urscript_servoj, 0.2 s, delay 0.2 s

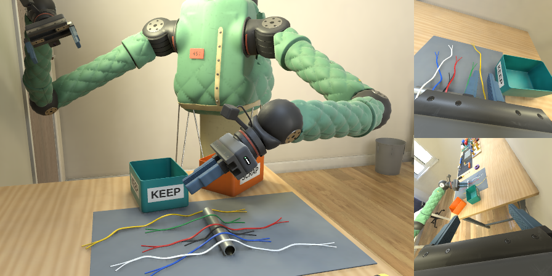R joints 47 44 -21 119 -104 76 23, 769 -209 306, 52 65 -55, 58 -74 -33, 110. L joints 58 45 -53 78 -80 50 -42, 1004 285 74, 48 -69 -54, -82 -57 0, 20. Torso joints 588. Camera 1665 565 352, -91 -34 -25, -35 94 0
servoj([0.8290, 0.7683, -0.3734, 2.0732, -1.8146, 1.3326, 0.3950]) # right
rq_move(0) # right
servoj([1.0162, 0.7780, -0.9182, 1.3571, -1.3975, 0.8653, -0.7368]) # left
rq_move(208) # left
set_torso([0.588])

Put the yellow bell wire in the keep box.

servoj([0.9958, 0.7390, -0.9435, 1.3301, -1.4531, 0.7952, -0.6988]) # left
